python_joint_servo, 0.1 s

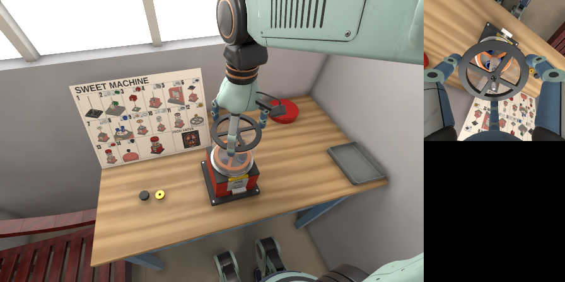R joints -9 -10 107 -3 73 -80, 347 43 265, -4 -2 -100, 1 100 -2, 121, tips 0 -70 147, 59 33 147, -59 34 147. Torso joints 117. Base. Camera 63 189 619, 59 -17 -79, -28 -96 0
arm.servo_j([-0.153, -0.168, 1.864, -0.052, 1.274, -1.389])
arm.gripper.move(0.121)
arm.move_thumb(0.000, -0.070, 0.147)
arm.move_index(0.059, 0.033, 0.147)
arm.move_middle(-0.059, 0.034, 0.147)
torso.move(0.117)
base.move(0.000, 0.000, 0.000)

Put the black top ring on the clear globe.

arm.servo_j([-0.153, -0.166, 1.871, -0.052, 1.265, -1.390])
arm.gripper.move(0.106)
arm.move_thumb(0.001, -0.056, 0.148)
arm.move_index(0.041, 0.022, 0.149)
arm.move_middle(-0.042, 0.023, 0.149)
